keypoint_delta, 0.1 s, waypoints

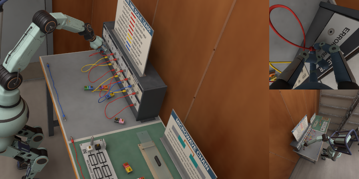R -10 1319 1760, 55 80 24, 74 -60 31, 18, tips 0 28 101, 11 1 142, -11 1 143. Base. Camera 1418, 11 68 72, 99 -16 0

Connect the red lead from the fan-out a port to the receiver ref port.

R500500500491507496508494503t500500500i509505499m491505499 B500500500
